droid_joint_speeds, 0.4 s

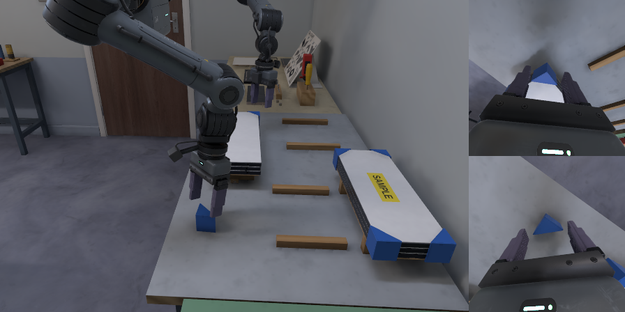R joints 85 84 -119 109 -68 -13 73, 283 -509 73, -13 -11 -98, -66 75 0, 79. L joints 87 22 -106 101 -71 -3 34, 423 66 133, -5 -5 -100, 71 -70 0, 62. Torso joints 463. Base. Camera 389 -1183 554, -5 88 -46, 100 6 0

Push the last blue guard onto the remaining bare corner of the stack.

[-0.09, -0.05, -0.03, -0.06, 0.12, -0.01, -0.02, 0.16, 0.00, 0.00, 0.00, 0.00, 0.00, 0.00, 0.00, 0.34, 0.000, 0.000, 0.000, 0.000]
